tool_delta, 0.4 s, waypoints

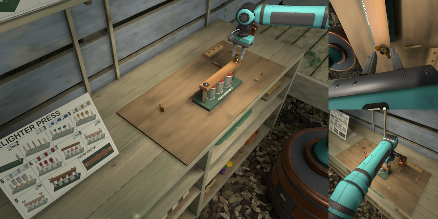R 378 779 1185, -1 100 -1, -77 0 64, 34. Camera 960, 0 70 71, 100 0 0

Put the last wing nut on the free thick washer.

R565522452500500488501
